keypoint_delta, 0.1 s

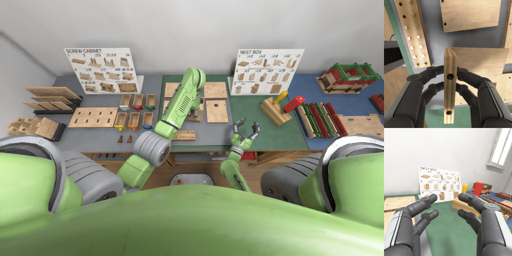R 292 591 298, 50 0 87, 85 -17 -49, 40, tips 18 -28 146, 18 28 146, -18 28 147, -18 -28 147. L 8 634 394, 0 100 1, 14 -1 99, 7, tips 19 12 145, 18 -11 145, -18 -11 145, -18 13 145. Base. Head 0 65. Camera 790, 0 91 42, 100 0 0

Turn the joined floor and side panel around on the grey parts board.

R500500500496502502504500498t500500500i500500500m500500499r500500499 L512493490502500492497499509t500463474i500549459m500547460r500451459 B500500500
